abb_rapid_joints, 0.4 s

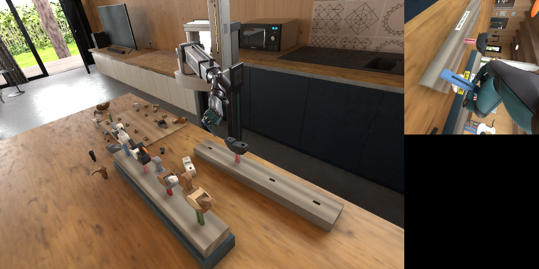R joints -59 86 81 -53 -44 1, 525 522 1043, 73 -31 -61, 42 91 4, 1, tips 18 32 104, 18 64 105, 7 33 77, -9 30 70, -18 31 62. Torso joints 709. Base. Camera 1115 1103 1541, -58 -60 -54, -66 74 -11
MoveAbsJ [-58.6,86.4,81.1,-53.1,-44.3,0.9], vmax, fine, tool0;
g_MoveTo 1.2;
Set_thumb [17.6,32.4,103.7];
Set_index [18.0,64.2,104.9];
Set_middle [6.7,33.0,77.1];
Set_ring [-8.6,29.6,69.7];
Set_little [-17.6,30.7,62.0];
Set_torso [709.3];
Set_base [0.0,0.0,0.0];

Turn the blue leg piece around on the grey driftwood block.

MoveAbsJ [-57.9,83.1,57.5,-69.1,-32.9,3.2], vmax, fine, tool0;
g_MoveTo 0.0;
Set_thumb [17.7,34.5,102.8];
Set_index [18.0,61.9,103.8];
Set_middle [6.7,33.2,77.4];
Set_ring [-8.4,29.5,67.8];
Set_little [-17.0,30.9,62.7];
Set_base [0.1,-0.1,0.0];
